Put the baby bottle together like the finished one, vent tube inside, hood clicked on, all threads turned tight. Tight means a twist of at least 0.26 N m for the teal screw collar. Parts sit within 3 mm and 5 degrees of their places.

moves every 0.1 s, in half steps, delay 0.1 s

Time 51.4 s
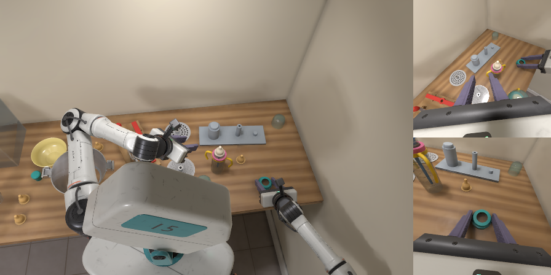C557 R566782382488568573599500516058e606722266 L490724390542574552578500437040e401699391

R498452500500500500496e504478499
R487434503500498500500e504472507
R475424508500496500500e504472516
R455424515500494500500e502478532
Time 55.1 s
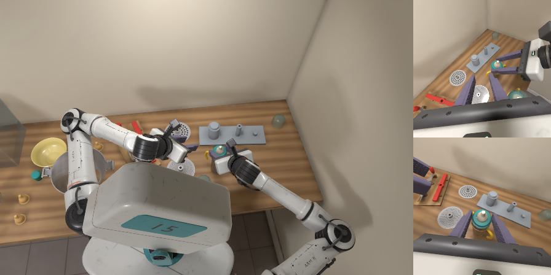C557 R517749398473568569593500536058e595712307 L490724390542574552578500437040e401699391

hold
hold
R502502500500500500517 L510504502493498504538
L519510505486492507500
L531516510479488511500e549480508
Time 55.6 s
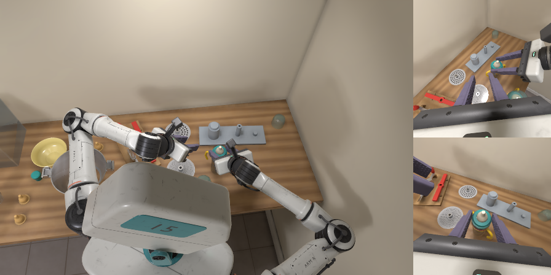C557 R517749398473568569593500536058e595712307 L492725391539578549580499440053e405698392

L537520509474486512500e550470507
L539520510474484514500e553462503
R499494498 L537518507474482514500e555468502
R502476490 L539518508474482514500e560480501
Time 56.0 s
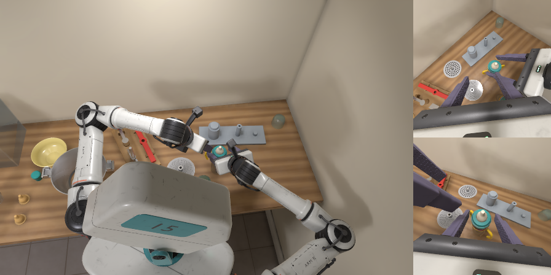C557 R517749398473568569593500536075e595712307 L501729393524590536587497451078e417691393

R509454482500498500491 L539518508474484514500e560484499
R513438472502492500500 L539516508474484512500e559488496
R518434471505486503500 L539516508474484512500e560486493
R520450478507478506500 L541518508474484514500e561484489
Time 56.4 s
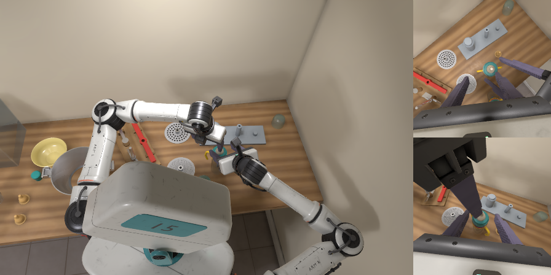C557 R520736393469566568591500541066e599706301 L510733394510598518593497463078e431688392

R522472487510470509500 L541518508474484512500e563492487
R525492492512466511500 L533524506477486509500
R523506491512466511500 L526532504483490508500
R523526491512466509500 L516528504491494504500
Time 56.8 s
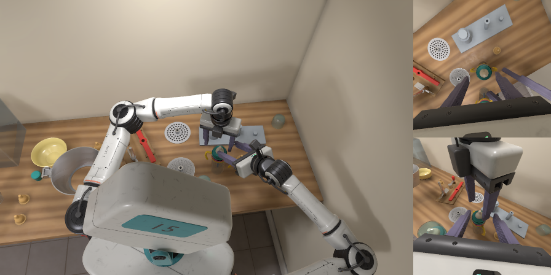C557 R525734390448558563579503562066e604711289 L517739396500600501596500473078e444688389

R523546489513466507500 L506522501498494501500
R523570489512468509500 L500514500500480500500
R519586490510468509500 L500504500500464500500
R502580500509474506500 L500500500500446500500
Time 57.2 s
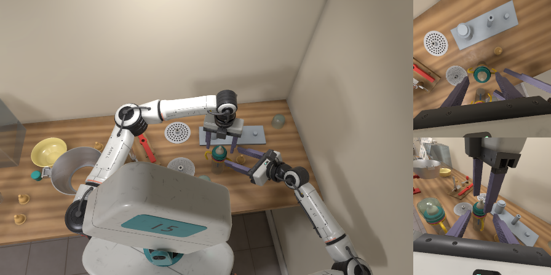C557 R530748388430549552561502579066e603724282 L518742396499600499599500488078e445690389

R482564512507484504500 L500500500500436500500
R478542515504492501500 L500500502500442500500
R481520512 L500498500502456500500
R490506506 L500498500502476500500
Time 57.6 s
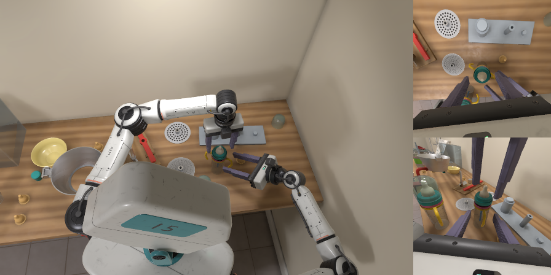C557 R526758391425545548554501584066e600731287 L518742396500600500595501530078e445689389

L500500500500492500500
R500500500
hold
hold
R483510510
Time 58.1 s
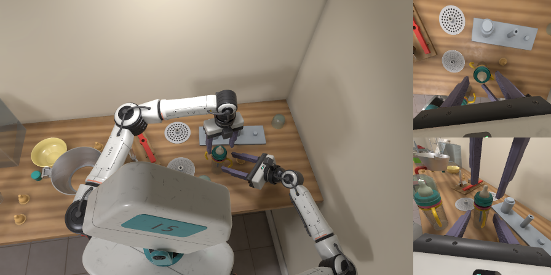C557 R526758391425546548554500584066e600731287 L518742396500600500594501534078e445689389

R466520518
R459524523
R463524524
R468520521
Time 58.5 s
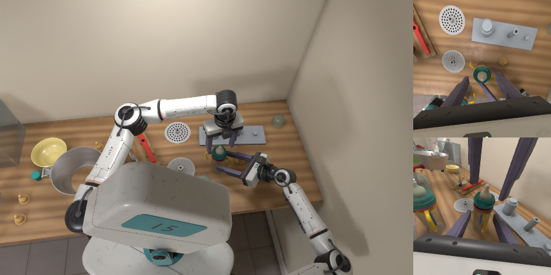C557 R519762395425546548554500584066e596734293 L518742396500600500594501534078e445689389

R475516516
R483512510
R488508507
hold
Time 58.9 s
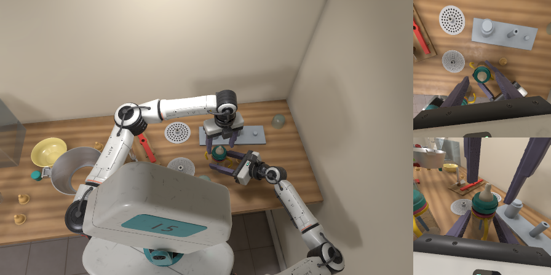C557 R514765398425546548554500584066e594735296 L518742396500600500594501533078e445689389

hold
R500500500500500500483
hold
hold
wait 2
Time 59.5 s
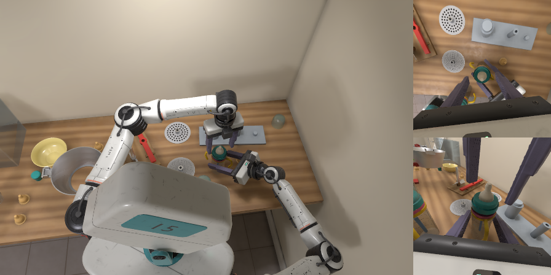C557 R514766398425546548554500584053e594735297 L518742396500600500594501533078e445689389

hold
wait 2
L500516498
L501534496
L499538498
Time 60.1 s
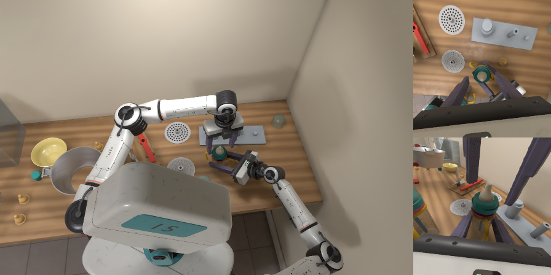C557 R514766398425546548554500584053e594735297 L518744396500600500594501534078e444691390

L500530498
L500522500
L500514500
hold
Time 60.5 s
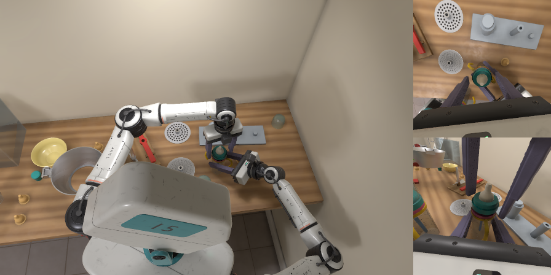C557 R514766398425546548554500584053e594735297 L518751395499600500594501533078e444694390

hold
L500500500500500498474
hold
hold
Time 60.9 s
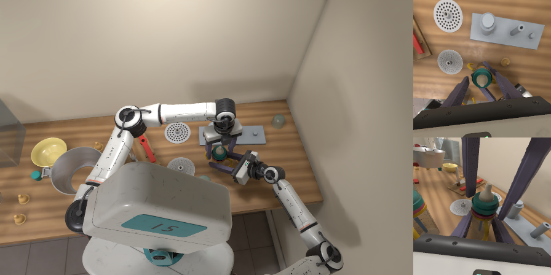C557 R514766398425546548554500584053e594735297 L518751395500600500594500533078e443694390

hold
hold
hold
hold
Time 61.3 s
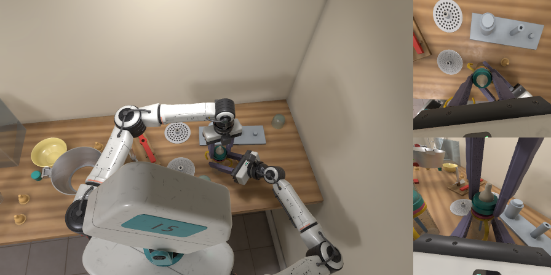C557 R514766398425546548554500584053e594735297 L518751395500600500594500533058e443694390

L500502500
L500502500500504502500
L500502500500526502500
L500502500500552500500
L498502500500576500500
L500502500500592500500
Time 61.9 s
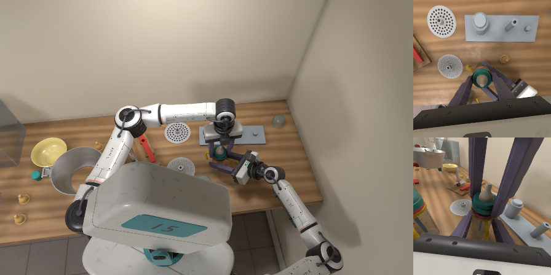C557 R514766398425546548554500584053e594735297 L518751395500600500600500506058e444694390

L500502500500598500500
L500502500500600500500
L500502500500602500500
L502502500500602500500
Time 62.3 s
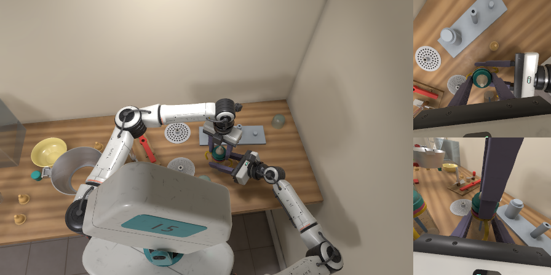C557 R514766398425545548554500584053e594735296 L518751395500600500577500436058e444695390

L502502500500602500500
L502502499500602500500
L500502498500600500500
L500502498500600498500
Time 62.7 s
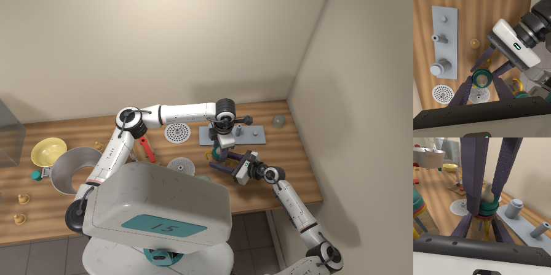C557 R514766398425545548554500584053e594736296 L518751396499600500510500401058e444696390

R500500500 L500502498499602498500
L502502499498602500500
L502502499500602500500
L500502498500600500500
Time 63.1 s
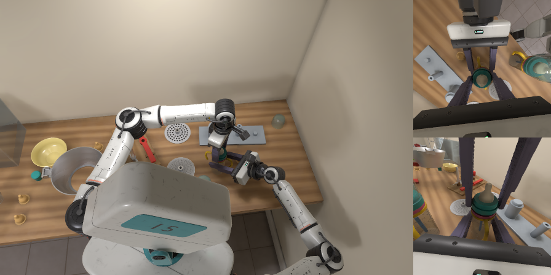C557 R514766398425545548554500584053e594735296 L518751396500600500438500422058e444697391

L500502498500600500500
R500500502500500500500 L500502498500602500500
L500502498498602500500
L500502498498602500500
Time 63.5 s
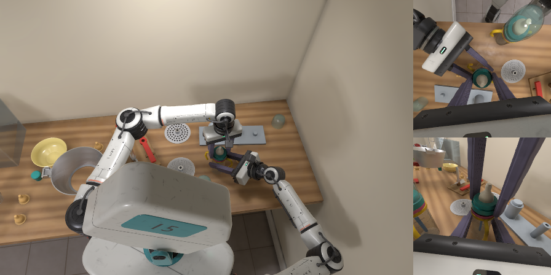C557 R514766398425545548554500584053e594735296 L518751396500600501401500488058e444697391

L500502498500602500500
L500502498500600500500
L500502498498600500500
L500502498498598500500
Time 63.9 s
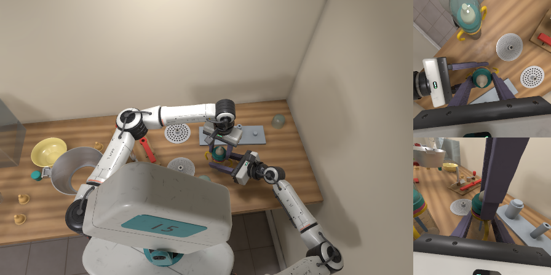C557 R514766398425546548554500584053e594735296 L518752396500600500420500560058e444698391

L499502498500584500500
L499502498500566500500
L499502498498536500500
L498502500498512500500
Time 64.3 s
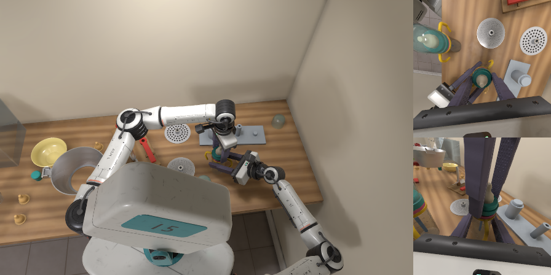C557 R514766398425546548554500584053e594735297 L518752396500600501466499594058e444698391

hold
hold
L500502498498498500510
hold
hold
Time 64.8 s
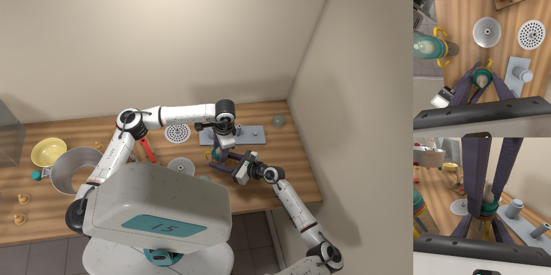C557 R514766398425546548554500584053e594735297 L518752396500600500468500595058e444698391

hold
hold
hold
L498498501500496500500
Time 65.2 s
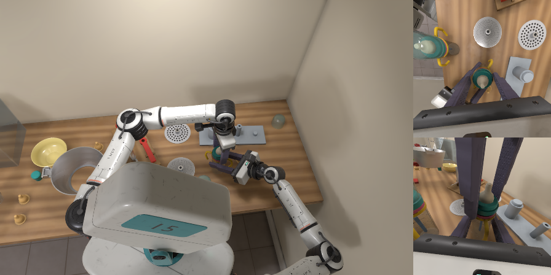C557 R514766398425545548554500584053e594735296 L518752395500600500468500595068e444698391

L500500502500474500500
L500500500500448500500
L500500500500422500500
L500500500500406500500
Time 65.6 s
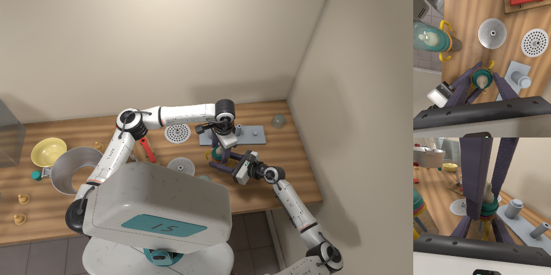C557 R514766398425545548554500584053e594735296 L518752395500600500443500582068e444698391

L500500500500400500500
L500500500500398500500
L500500500500398500500
L500500500500398500500
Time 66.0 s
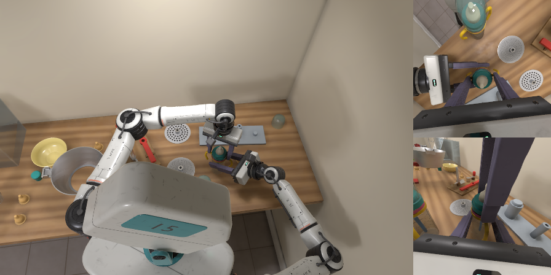C557 R514766398425545548554500584053e594735296 L518752395500600500402500519068e444698391

L500500500500398500500
L500498498500398500500
L500498498500398500500
L500500500500398500500
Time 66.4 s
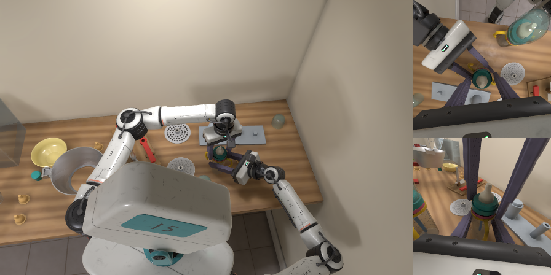C557 R514766398425545548554500584053e594735296 L518752395500600500417500444068e444697391

L500500502500398500500
L500500500500398498500
L500500500500398498500
L500500500500398500500
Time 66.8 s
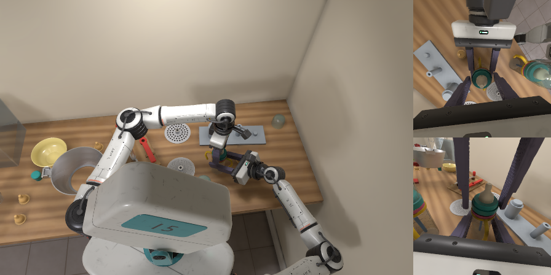C557 R514766398425545548554500584053e594735296 L518752395500600500481500402068e444697391

L500500500500398500500
L500500500500398500500
L500500502500398500500
L500500500500398500500
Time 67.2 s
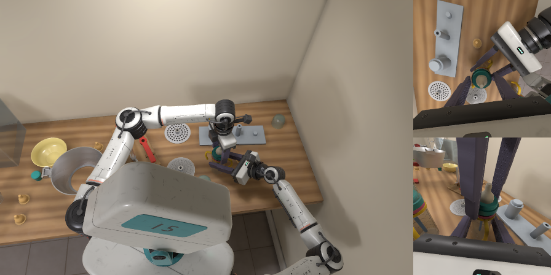C557 R514766398425545548554500584053e594735296 L518752395500600500556500417068e444696391

L500500500500398500500
L500500500500398500500
L500500500500398500500e496488499
L500500500500398500500
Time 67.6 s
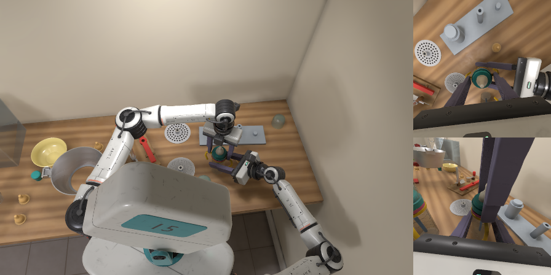C557 R514766398425545548554500584053e594735296 L518752395500600500598500481068e444695390

L500500500500398500500
L500500500500398500500
L500500500500398500500
L500500500498400500500
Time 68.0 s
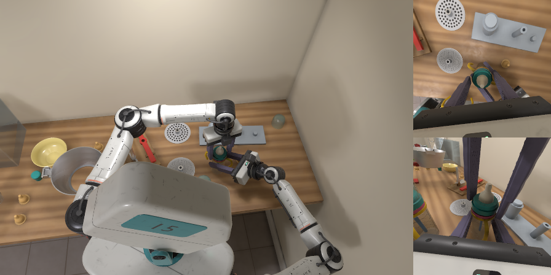C557 R514766398425545548554500584053e594735296 L518752395500600500583500556068e443694390

L500500500498414500500
L500500500500434500500
L500500500500464500500
hold
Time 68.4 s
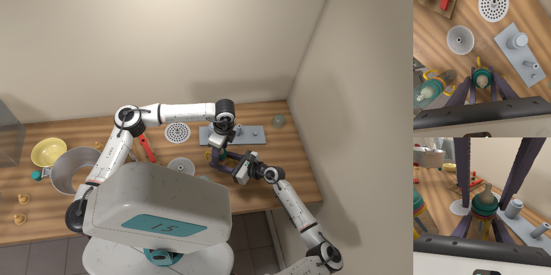C557 R514766398425545548554500584053e594735296 L518752395500600500539500592068e443693390

hold
L500500500500500500485
hold
hold
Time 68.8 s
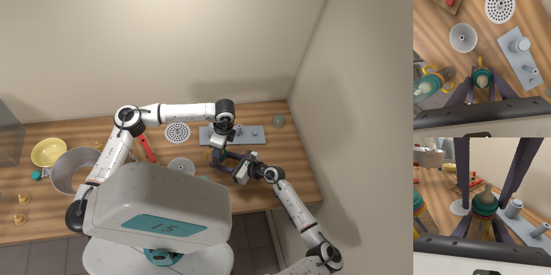C557 R514766398425545548554500584053e594735296 L518752395500600500537500593066e443693390

hold
L500500498500506500500
L500500498500526500494
L500500500500552500500
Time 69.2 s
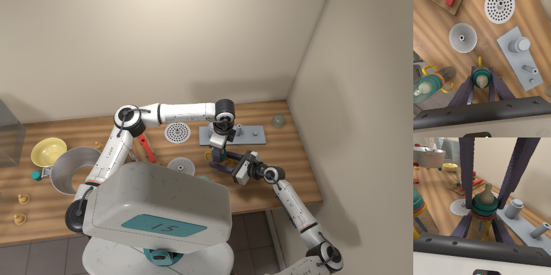C557 R514766398425545548554500584053e594735296 L518752395500600500541500591058e443693390

L500500500500578500500
R500500500 L500502500500594500500
L500500498500600500500
L500500500500602500500
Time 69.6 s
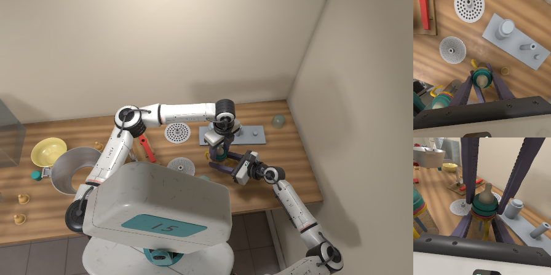C557 R514766398425545549554500584053e594735296 L518752395500600500586500551058e444694390

L500500500500602500500
L500500500500602500500
L500500500500602500500
L500500500500602498500
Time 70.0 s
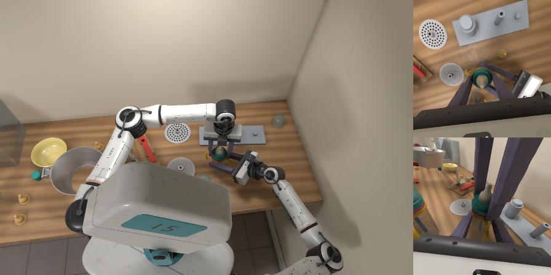C557 R514766398425546549554500584053e594735296 L518752395499600500597501475058e444695390

L500500500499604498500
L500500500498604500500
L500500498500602500500
L500500498498602500500
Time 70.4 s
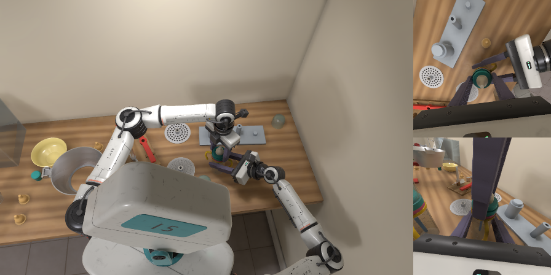C557 R514766398425546548554500584053e594735296 L518752396499600500550501414058e444696390

L500500498498602500500
L500500500498602500500
L500500500498602500500
L500500498498602500500
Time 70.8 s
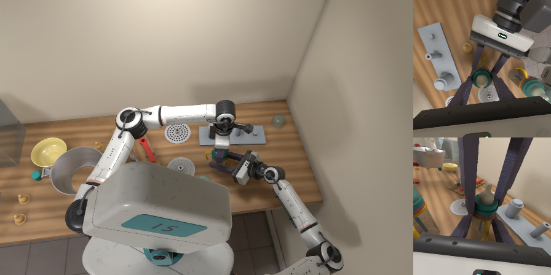C557 R514766398425546548554500584053e594735296 L518752396500600501475501403058e444697391

L500500498498602500500
L500500498498602500500
L500500498498602500500
L500500498498602501500
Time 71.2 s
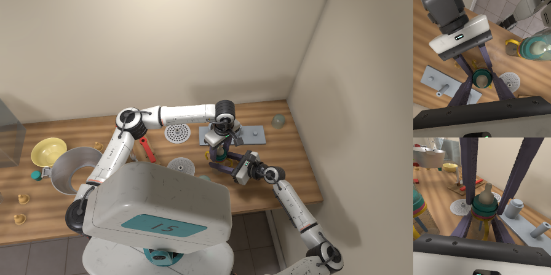C557 R514766398425545548554500584053e594735296 L518752396500600501414501449058e444697391

L500500498500604502500
L500500498500604500500
L498500500498602500500
L500500500498602500500
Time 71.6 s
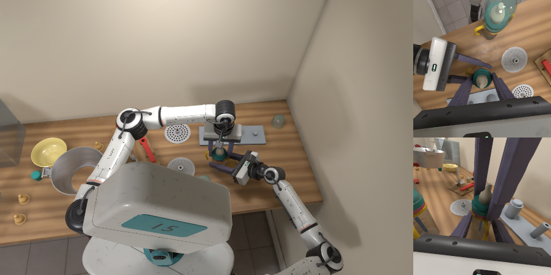C557 R514766398425545549555500584053e594735296 L518752395500600500403500525058e444698391

L500500498500604500500
L498500500502602500500
L500500500500588500500
L500500500500568500500
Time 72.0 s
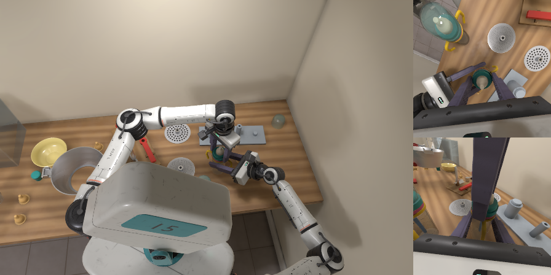C557 R514766399426545550556500583053e594735296 L518752395500600500445500584058e444698391

L500500500500542500500
hold
hold
hold
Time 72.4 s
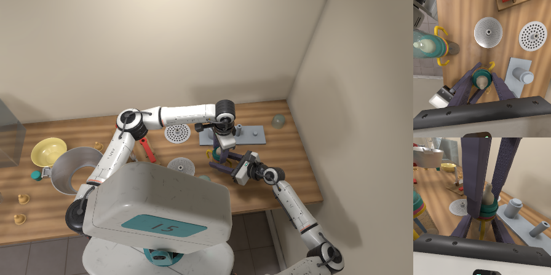C557 R514766398426545550556500583053e594735296 L518753395500600500466500594058e444698391

R498500500500496500513 L500500500500504500517
hold
hold
hold
hold
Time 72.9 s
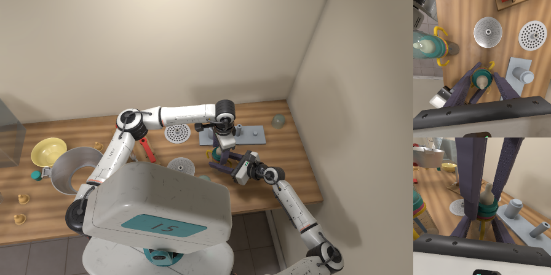C557 R514766398426545549555500584066e594735296 L518753395500600500467500594075e444698391

R500500498
hold
hold
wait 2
R510494494 L500486500
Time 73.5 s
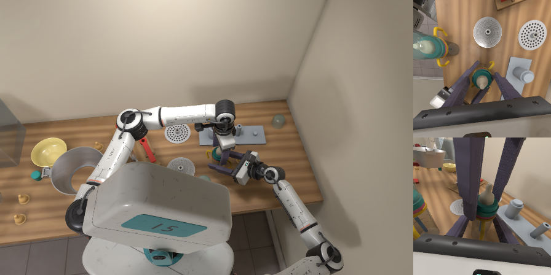C557 R514766398425545548554500584066e594735296 L518753395500600500468500595075e444698391

R525484484 L500462500
R540474473 L492442492
R552468466 L478428480e480446497
R551456461 L462434470e465444499
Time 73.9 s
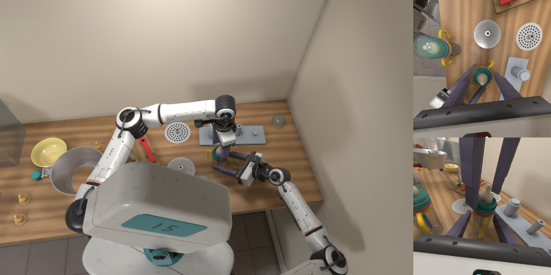C557 R520762394425546548554500584066e598733289 L517743394500600500468500595075e443691390

R541440461 L454450463e458460502
R526426463 L457470464e458472502
R509416463 L471482476e471476499
R501412465 L485490488e484484498
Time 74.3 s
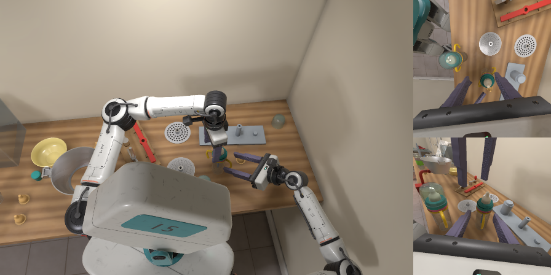C557 R528747385425546549555500584066e603725281 L508733387500600500468500595075e434683390

R499410465 L493496494
R497410464
R498410467
R498410467
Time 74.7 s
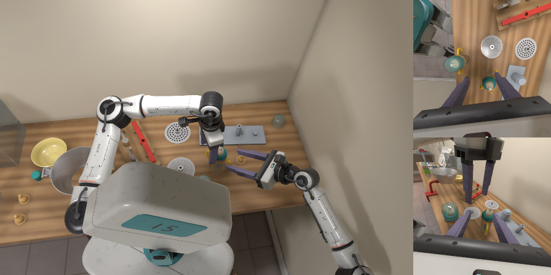C557 R528727377426546549554500584066e606716277 L506732386500600500468500595075e433682390

R499410465e507458489
R498418468e507462489
R499432473
R499448479
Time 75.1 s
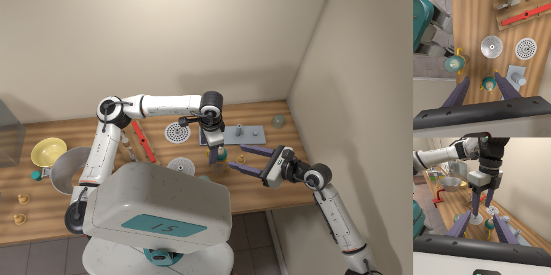C557 R528709370426546549555500584066e607708275 L506733386500600500468500595075e433683390

R499464487
R498482493
hold
hold
